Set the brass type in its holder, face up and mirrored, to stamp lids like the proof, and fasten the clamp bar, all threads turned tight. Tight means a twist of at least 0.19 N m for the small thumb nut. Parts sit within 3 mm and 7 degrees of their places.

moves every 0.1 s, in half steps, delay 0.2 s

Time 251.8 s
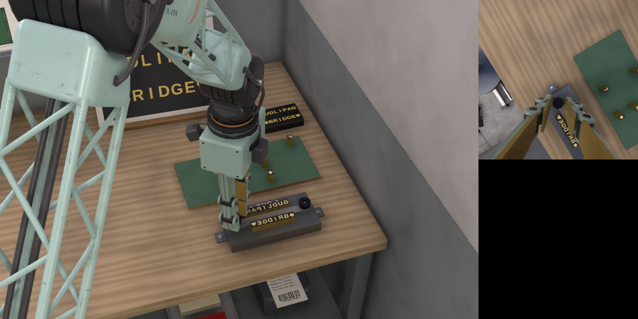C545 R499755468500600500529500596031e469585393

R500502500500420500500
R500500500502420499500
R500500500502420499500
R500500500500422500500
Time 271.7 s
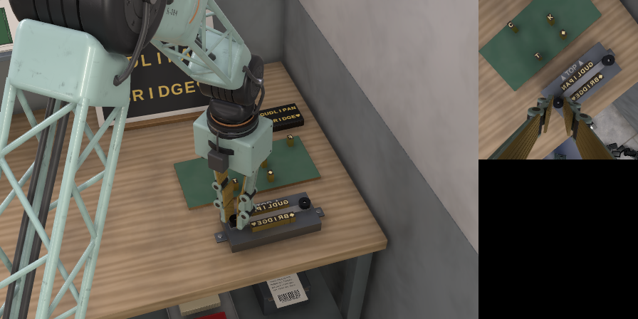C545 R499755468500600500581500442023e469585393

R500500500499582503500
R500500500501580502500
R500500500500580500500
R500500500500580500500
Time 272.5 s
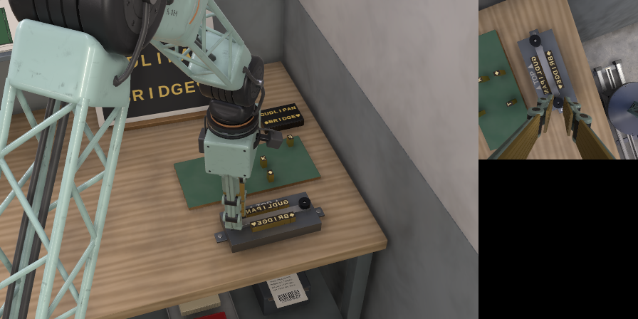C545 R499755468500600500476500403023e469585393

hold
hold
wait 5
R500502500500536500500
R500502500500570500500
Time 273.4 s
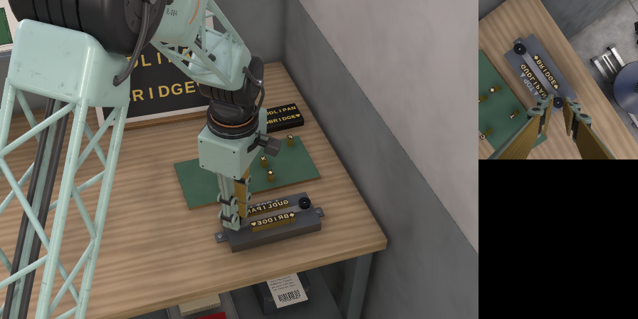C545 R499756468500600500457500410023e469585393

R500500500500582500500
R500500500500582500500
R500500500500584500500
R500500500500586500500
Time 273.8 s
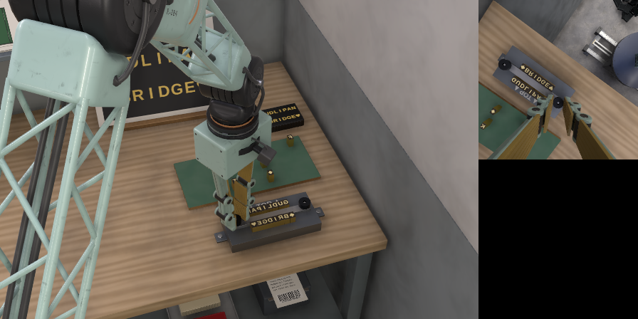C545 R499756468500600500425500434024e469585393

R500500500500584500500
R500500500500582500500
R500500500500562500500
R500500500500530500500
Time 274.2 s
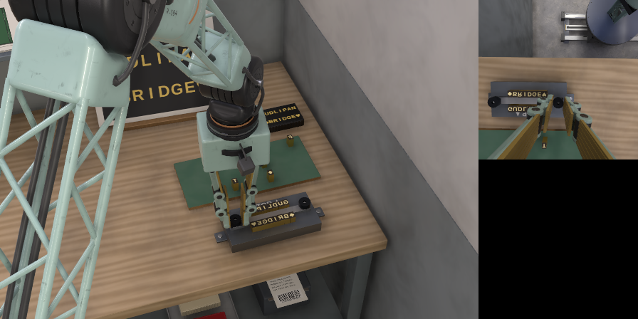C545 R499756468500600500401500490024e469585393

hold
hold
R500500500500500500512
hold
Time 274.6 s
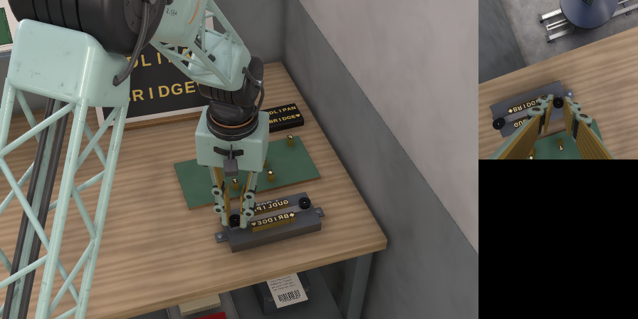C545 R499756468500600500402500518023e469585393

hold
hold
R500498500
R500488500
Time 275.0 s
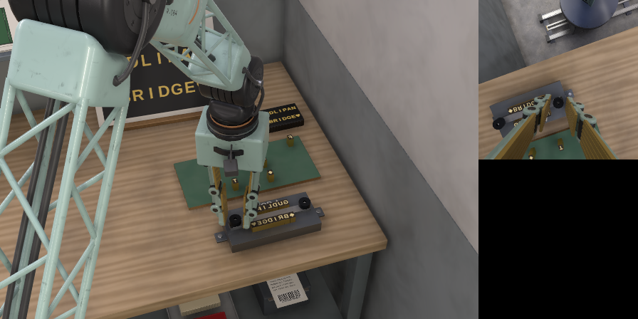C545 R499756468500600500402500518036e469585393

R503472501500500500540
R515452504500496500540
R531438510500490500540
R546434514500484500540
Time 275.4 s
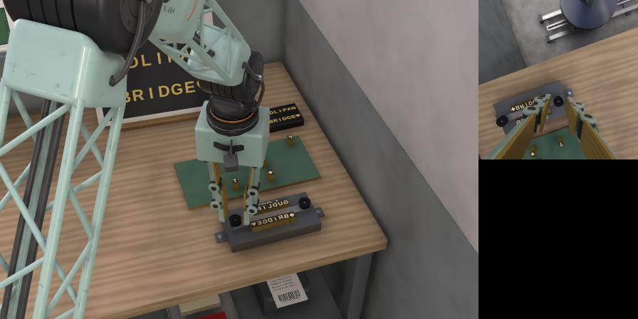C545 R500751468500600500402500517036e468584391

R556434518498482501540
R559438518498482501527
R553446517500484500500
R538460513500488500500
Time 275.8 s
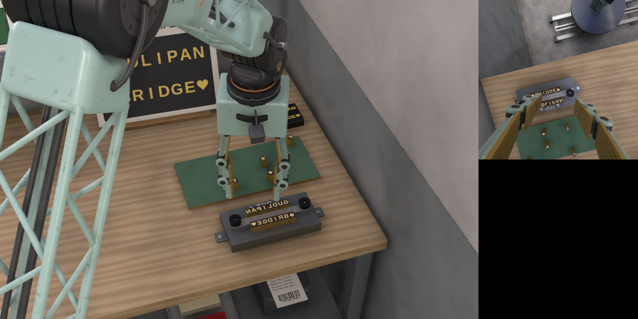C545 R510737471499600500400499506082e470581386

R523476509499492498500
R511492502
R504498499501500497500
hold
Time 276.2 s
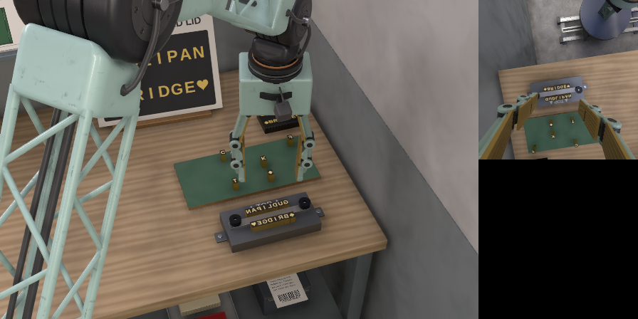C545 R517729473499600500400499498095e473581385

hold
hold
hold
hold
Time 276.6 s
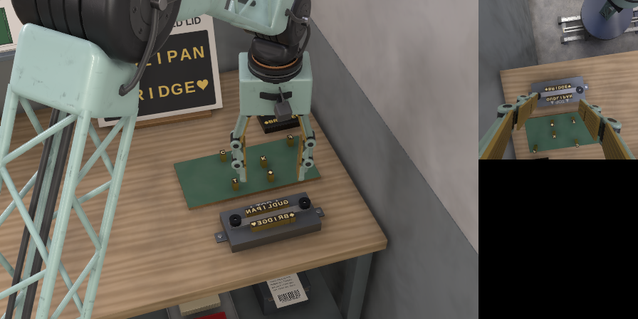C545 R517729473500600500400500498095e473581384

hold
hold
hold
hold
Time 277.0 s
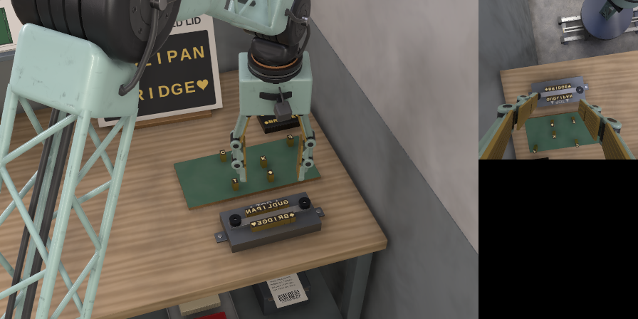C545 R517729473500600500400500498095e473581384

hold
hold
hold
hold
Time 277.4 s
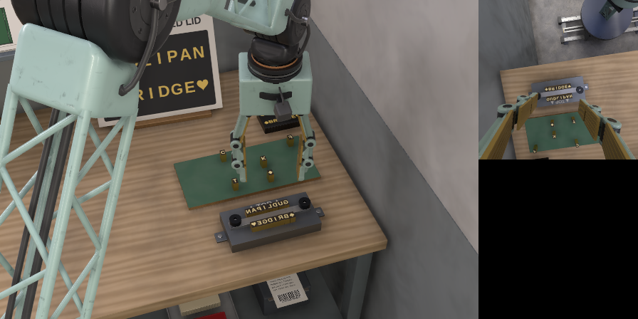C545 R517729473500600500400500498095e473581384

done
